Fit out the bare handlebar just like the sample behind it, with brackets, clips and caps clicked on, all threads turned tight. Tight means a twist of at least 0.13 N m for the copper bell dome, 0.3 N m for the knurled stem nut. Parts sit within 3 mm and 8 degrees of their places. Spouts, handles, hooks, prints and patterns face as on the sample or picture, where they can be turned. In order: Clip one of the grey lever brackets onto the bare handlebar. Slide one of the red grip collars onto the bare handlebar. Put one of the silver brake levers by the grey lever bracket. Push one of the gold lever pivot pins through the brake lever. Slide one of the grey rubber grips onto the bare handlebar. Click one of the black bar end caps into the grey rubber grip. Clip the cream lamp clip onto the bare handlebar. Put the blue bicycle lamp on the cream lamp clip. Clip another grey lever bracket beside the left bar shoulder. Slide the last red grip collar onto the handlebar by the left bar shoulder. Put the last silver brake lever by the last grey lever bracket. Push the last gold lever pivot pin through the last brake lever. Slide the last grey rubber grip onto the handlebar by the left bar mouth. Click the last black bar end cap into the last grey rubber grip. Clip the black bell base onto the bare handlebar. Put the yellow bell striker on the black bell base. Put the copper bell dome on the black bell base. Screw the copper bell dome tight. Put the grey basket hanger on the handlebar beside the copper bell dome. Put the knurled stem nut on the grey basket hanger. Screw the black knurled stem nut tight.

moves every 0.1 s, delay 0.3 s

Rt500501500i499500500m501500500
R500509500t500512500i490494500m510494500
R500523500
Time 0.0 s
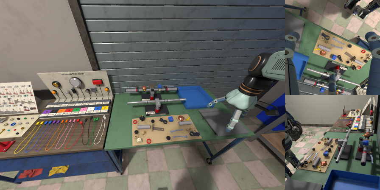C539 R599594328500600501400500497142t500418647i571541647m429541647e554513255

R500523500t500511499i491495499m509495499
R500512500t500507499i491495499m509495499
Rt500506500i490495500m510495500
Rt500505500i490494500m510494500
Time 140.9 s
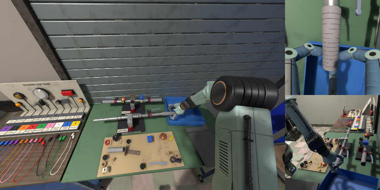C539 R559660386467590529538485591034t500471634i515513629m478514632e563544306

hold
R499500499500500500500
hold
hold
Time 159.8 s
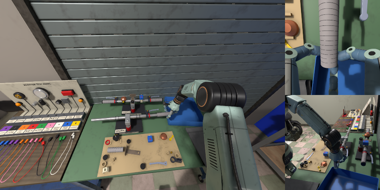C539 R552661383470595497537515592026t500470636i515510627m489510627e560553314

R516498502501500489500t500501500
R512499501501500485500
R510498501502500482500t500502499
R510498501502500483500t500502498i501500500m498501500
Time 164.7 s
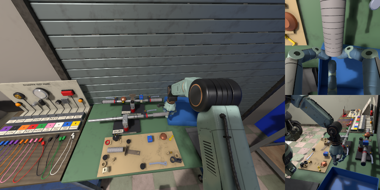C539 R550660382500600500542500591015t500486632i515507632m486508632e550548310

hold
Ri512492501
Ri511493502
hold
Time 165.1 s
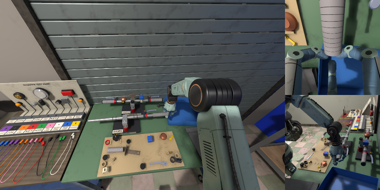C539 R550660382500600499542500591016t500484632i515506632m486508632e550548310

hold
Ri511494502
Ri510495502
hold
R493501499
R488501499i510496502
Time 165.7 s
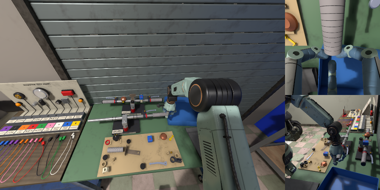C539 R550660382500600499542500591017t500484633i516505633m486508632e550548310

R484500498i509497502
R481500498
R479501498
R476501497t500498501i513492502
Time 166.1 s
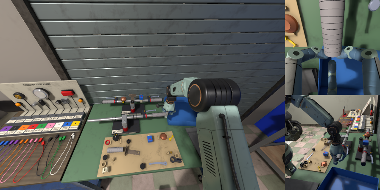C539 R548660381500600499542500591016t500484632i513508632m486508632e549548310

R478501498t500497502
R483501498t500496502
Ri513490502
Rt500495502
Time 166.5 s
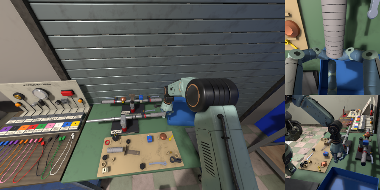C539 R543660381500600500541500591015t500486631i513511633m486508632e546547310

R490501499t500495503i513489502
Rt500495503i513489502
R491501499
R486501498t500496502i513489501
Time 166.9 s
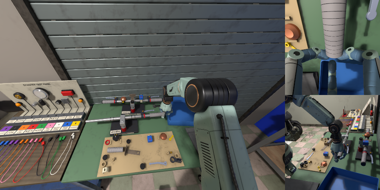C539 R542660381500600500541501591016t500485632i513510633m486508632e546547310

R481501497
R478501497
R476501497
R475501496i514489501
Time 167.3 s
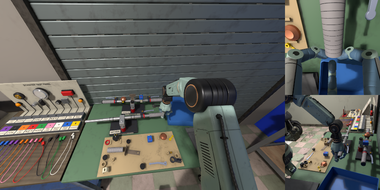C539 R541660381500600500542500591017t500483633i513509633m486508632e545547310

R477501497i514488501
R481501497
Rt500497501
hold
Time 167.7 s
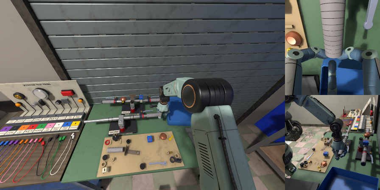C539 R535660380500600500542501591017t500483633i513509633m486508632e543547309

Ri515488501
Rt500498501
Ri514488501
R497501499
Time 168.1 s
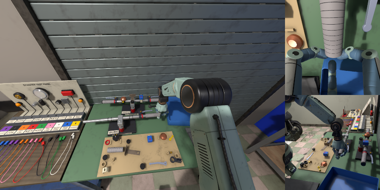C539 R534660380500600499542501591017t500483633i514509633m486508632e542547309

R502501500t500499501i514489501
R503501500
Rt500502499i512491500
hold
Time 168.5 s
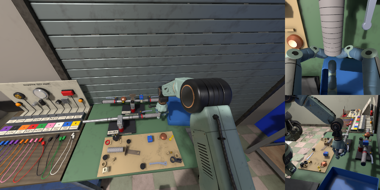C539 R534660380500600499542501591018t500481634i516505633m486508632e542547309

Rt500502499i508495500
R497500499t500498499i508497500m498502500
R501497500t500486500i519505499m487508500
R507492501t500484501i523509500m486509501
R507487501i522510500
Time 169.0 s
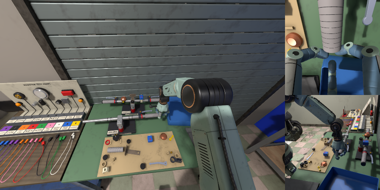C539 R536660380500600499542501591020t500483633i521501633m486508632e543547309

R504483500i510509501
R501487500i494506501m498501501
Ri488503501
Ri488502500
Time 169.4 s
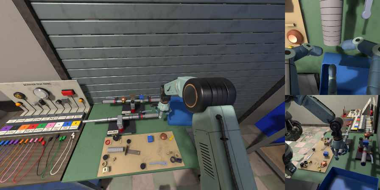C539 R538657380500600500541500591053t500468633i540508633m473515633e545546309

R500500500i492502500
hold
R494492499
R486482499
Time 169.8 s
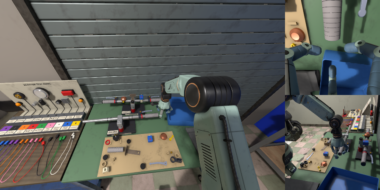C539 R538654380500600500541500591052t500467634i533515634m471517634e545544307

R487483499
R494493499
hold
hold
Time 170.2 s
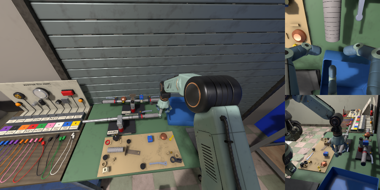C539 R535650380500600500541500591050t500467634i529516634m471517634e543543306

R496509500502500506500t500499502i501501502m499501502
R492517499504500512500
R492519498505500515500
R493518498505499516500
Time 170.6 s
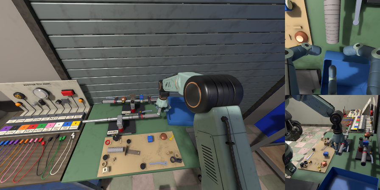C539 R534648380500600499541500591050t500467634i529516634m471517634e543542305

R493518498505499515500
R493518498505500513500
R496512499503500508500
R499503500501500503500
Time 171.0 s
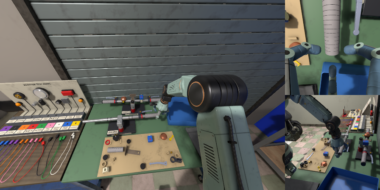C539 R530655379483598505540502591053t500466636i530517635m470518636e546542306

hold
hold
R497501500t500505497i496497497m504497497
R495502501t500506497
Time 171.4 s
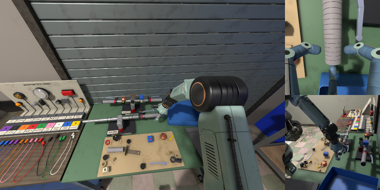C539 R528660379468594510539503592053t500466636i530517636m470518636e549544307

R495502501
R496501500t500501499i497499499m503498499
Ri495498500m505497500
Rt500501500i495498500m505497500
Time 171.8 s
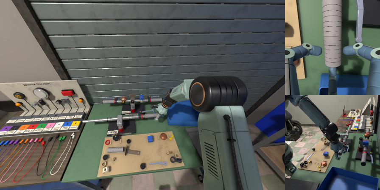C539 R527661379468594510539503592046t500470633i527515634m473516634e548544307

Rt500497501i496497500m505497500
Ri500499500m505497500
Rm505497500
Rm505497499
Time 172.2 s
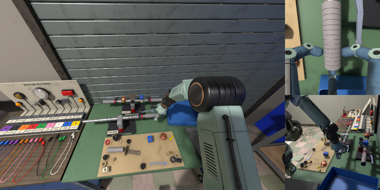C539 R526661379468594510539503592038t500471633i523514633m477513633e548544308

Rt500501500i497499499m502499499
Rt500504498i493496496m505497496
Rt500508496i488494493m509495493
Rt500509495i486492491m512493491
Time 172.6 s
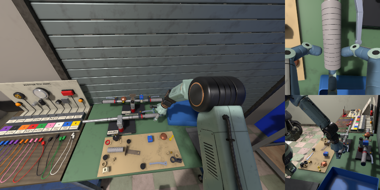C539 R526661379468594510539503592037t500468634i523513633m482510633e548544308

R500499499t500506497i487493492
Rt500504499i488493493m511494494
hold
hold
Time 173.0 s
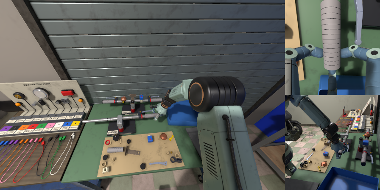C539 R526661379468594510539503592029t500474630i520512632m484509631e548544307

R498500499t500506497i486492491m513494492
R496501498t500512493i479488484m520490485
R493502498t500513493i478487483m521489484
R491502498m521489484
R489502498m521489485
R486502498
R485502498m521488485
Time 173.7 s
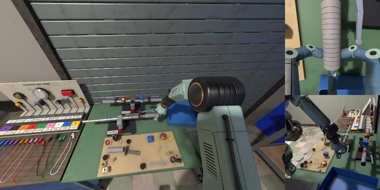C539 R525661379469594510539503592027t500475630i518512631m484509630e547545308

R483502498
R482501498
R483501497
hold
